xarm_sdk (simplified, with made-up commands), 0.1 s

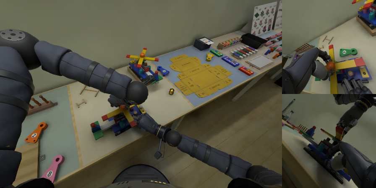R 392 41 32, 39 66 -64, 32 55 77, 6, tips 16 40 123, 23 60 125, 6 62 125, -10 42 60, -21 40 55. L 426 85 157, 1 1 -100, -65 -76 -1, 24, tips 16 -28 124, 23 -66 125, 6 -67 125, -10 -40 61, -21 -40 55. Base. Head 0 52. Camera 124 -1 624, 62 0 -78, 0 -100 0
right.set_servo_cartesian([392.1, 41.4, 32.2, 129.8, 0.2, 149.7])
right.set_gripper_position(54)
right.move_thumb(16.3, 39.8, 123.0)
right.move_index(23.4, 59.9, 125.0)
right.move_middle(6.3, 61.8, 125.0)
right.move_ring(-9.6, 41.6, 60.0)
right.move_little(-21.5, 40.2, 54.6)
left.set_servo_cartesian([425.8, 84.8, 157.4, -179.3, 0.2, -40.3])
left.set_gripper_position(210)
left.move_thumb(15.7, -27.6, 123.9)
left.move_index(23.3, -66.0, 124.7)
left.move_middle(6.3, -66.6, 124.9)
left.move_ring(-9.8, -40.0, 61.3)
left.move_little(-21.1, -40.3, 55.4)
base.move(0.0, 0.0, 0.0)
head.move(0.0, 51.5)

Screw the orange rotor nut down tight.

right.set_servo_cartesian([393.1, 41.7, 23.6, 130.9, 0.1, 149.6])
right.set_gripper_position(0)
right.move_thumb(15.9, 41.1, 122.0)
right.move_index(23.6, 57.5, 124.4)
right.move_middle(6.0, 56.5, 123.9)
right.move_ring(-9.7, 41.7, 59.8)
right.move_little(-21.1, 40.2, 55.0)
left.set_servo_cartesian([427.9, 85.7, 157.3, -179.3, 0.2, -55.3])
left.set_gripper_position(76)
left.move_thumb(16.8, -49.6, 116.9)
left.move_index(22.3, -56.0, 122.7)
left.move_middle(5.3, -55.6, 120.8)
left.move_ring(-9.8, -40.0, 59.0)
left.move_little(-21.0, -40.3, 53.9)
head.move(-0.1, 51.3)
